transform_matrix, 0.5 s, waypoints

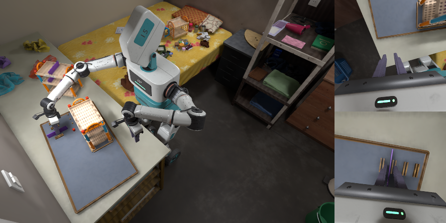R 674 -312 48, 21 -3 -98, -14 -99 0, 24. L 379 220 262, 0 0 -100, -15 -99 0, 27. Base. Camera 650 701 1218, -44 -41 -80, -70 71 3
right matrix: 0.969 -0.140 0.206 0.674 -0.138 -0.990 -0.025 -0.312 0.207 -0.004 -0.978 0.048; gripper: 0.024
left matrix: 0.988 -0.155 0.002 0.379 -0.155 -0.988 0.002 0.220 0.001 -0.003 -1.000 0.262; gripper: 0.027
base: 0.000 0.000 0.000

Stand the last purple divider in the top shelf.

right matrix: 0.969 -0.139 0.206 0.674 -0.137 -0.990 -0.025 -0.312 0.208 -0.004 -0.978 0.048; gripper: 0.005
left matrix: 0.988 -0.155 0.002 0.380 -0.155 -0.988 0.002 0.220 0.001 -0.002 -1.000 0.262
